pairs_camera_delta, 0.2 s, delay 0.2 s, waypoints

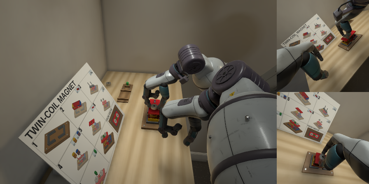R 70 56 799, -2 85 53, -92 -22 32, 11, tips 21 36 153, 23 81 155, 9 54 86. L 114 136 563, -1 84 54, 90 24 -36, 29, tips 22 -24 154, 22 -92 155, 9 -54 92. Base. Camera 570, 0 -84 -54

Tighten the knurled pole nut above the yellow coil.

R: position x=+0 y=+0 z=+0 rotation rx=+0.8 ry=+28.4 rz=+17.6 grip=-11 thumb thumb_x=+1 thumb_y=+9 thumb_z=-2 index index_x=+1 index_y=-9 index_z=-2 middle middle_x=+0 middle_y=+0 middle_z=-6 | L: position x=+0 y=-1 z=+0 grip=+1 thumb thumb_x=+0 thumb_y=+0 thumb_z=+0 index index_x=+0 index_y=-1 index_z=+0 middle middle_x=+0 middle_y=-1 middle_z=+0 | base forward=-1 left=+0 turn_left=+0.0
